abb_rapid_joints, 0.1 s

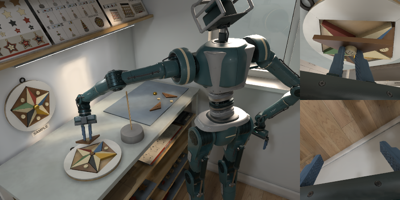R joints -43 38 -22 90 -163 36 -81, 39 -334 632, 0 2 -100, 95 33 1, 110. L joints 71 92 -109 62 87 -81 141, 139 729 945, -53 11 -84, -20 -98 0, 21. Torso joints 511. Base. Camera -932 663 1700, 84 -24 -48, -31 -95 -8
T_ROB_R: MoveAbsJ [-43.4,38.0,-21.7,90.4,-163.1,36.2,-80.5], vmax, fine, tool0;
T_ROB_R: g_MoveTo 110.0;
T_ROB_L: MoveAbsJ [71.0,92.3,-109.3,62.4,86.9,-81.1,141.0], vmax, fine, tool0;
T_ROB_L: g_MoveTo 20.6;
Set_torso [510.5];
Set_base [0.0,0.0,0.0];

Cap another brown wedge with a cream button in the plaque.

T_ROB_L: MoveAbsJ [68.3,89.7,-111.5,60.1,90.4,-77.6,141.9], vmax, fine, tool0;
T_ROB_L: g_MoveTo 0.0;
